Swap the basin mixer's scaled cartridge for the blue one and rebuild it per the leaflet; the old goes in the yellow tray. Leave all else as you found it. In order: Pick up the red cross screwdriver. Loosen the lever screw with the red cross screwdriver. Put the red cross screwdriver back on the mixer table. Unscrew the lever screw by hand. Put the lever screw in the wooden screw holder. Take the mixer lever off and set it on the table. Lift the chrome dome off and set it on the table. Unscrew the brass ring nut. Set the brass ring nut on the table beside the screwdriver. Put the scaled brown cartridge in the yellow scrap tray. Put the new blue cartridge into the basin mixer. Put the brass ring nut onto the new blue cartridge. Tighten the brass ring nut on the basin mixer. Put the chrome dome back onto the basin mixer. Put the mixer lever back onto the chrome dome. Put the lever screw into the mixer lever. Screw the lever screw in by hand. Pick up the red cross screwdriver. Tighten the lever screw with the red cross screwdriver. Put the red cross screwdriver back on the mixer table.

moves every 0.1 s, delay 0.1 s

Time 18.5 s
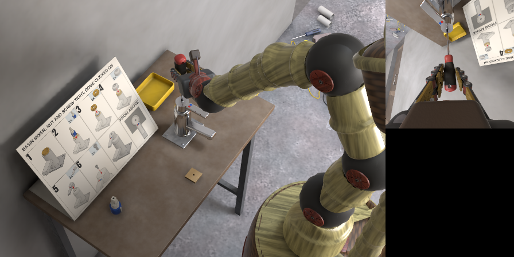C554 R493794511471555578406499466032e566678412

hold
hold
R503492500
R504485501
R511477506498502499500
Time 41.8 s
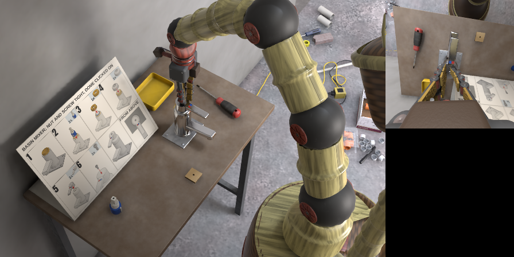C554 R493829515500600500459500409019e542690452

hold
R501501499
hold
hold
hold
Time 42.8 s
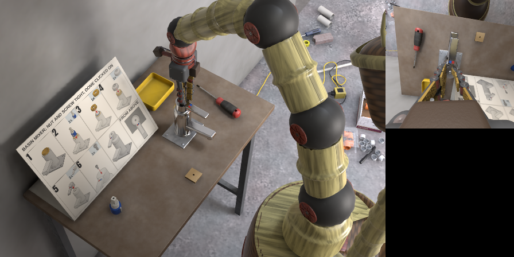C554 R493828515500600500459500409020e542690452

R501500498
R500503499
R500504499
R501503499
R501501499
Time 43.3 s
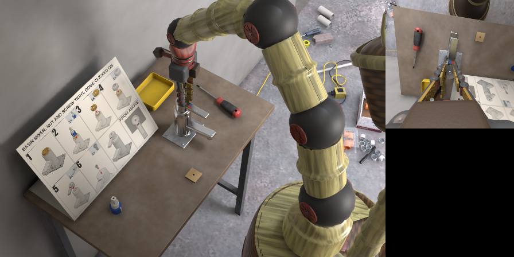C554 R493829515500600500459500409020e542690452

hold
hold
R501499498500500500490
R501498498500500500490
R501498498500500500490
R501499498
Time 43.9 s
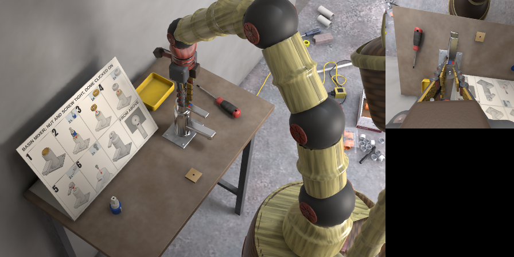C554 R493829515500600500459500409020e542690452

R501499498500500500491
R501499499
hold
hold
hold
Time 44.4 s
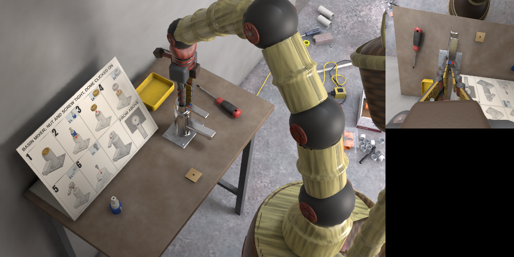C554 R493829515500600500459500409008e542690452

R501498499500500500497
hold
hold
R501498500501475500500
R501498502501451500500
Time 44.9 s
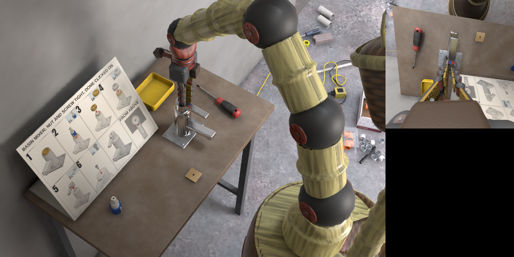C554 R493829515500600500459500409008e542690452

R501498502500437500500
R500498502500437500500
R500498502500436500500
R499498502501436500500
R498498501501436500500
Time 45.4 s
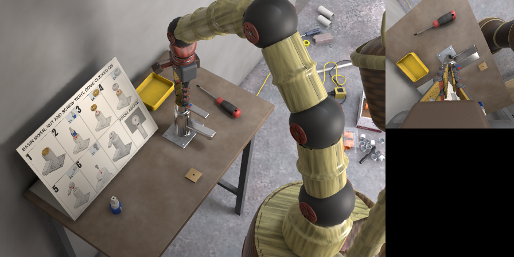C554 R493829516500600500552500415008e541691453

R498498501501437500500
R498498500500437500500
R497498500500436500500
R497498499500436500500
R497498498501436500500
